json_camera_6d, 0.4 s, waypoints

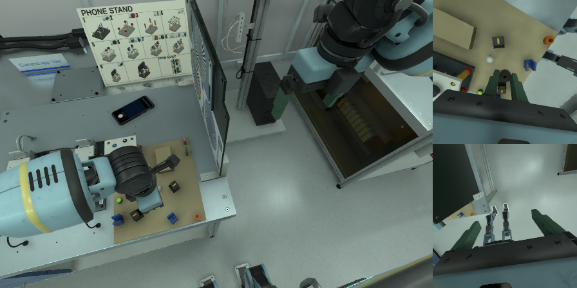R 176 -76 404, -4 49 87, 95 -24 18, 110. L -172 149 567, -3 48 88, 43 80 -42, 25. Base. Camera 655, 4 -50 -87
{"right": {"position": [0.176, -0.076, 0.404], "rotation": [-0.299, -0.835, 0.462, 0.954, -0.241, 0.181], "gripper": 0.110}, "left": {"position": [-0.172, 0.149, 0.567], "rotation": [0.903, -0.362, 0.232, 0.429, 0.798, -0.424], "gripper": 0.025}, "base": [0.000, 0.000, 0.000]}

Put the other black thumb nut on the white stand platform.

{"right": {"position": [0.176, -0.076, 0.405], "rotation": [-0.298, -0.835, 0.463, 0.954, -0.241, 0.180], "gripper": 0.110}, "left": {"position": [-0.189, 0.102, 0.531], "rotation": [0.545, -0.725, 0.421, 0.838, 0.489, -0.242], "gripper": 0.016}, "base": [0.000, 0.000, 0.000]}
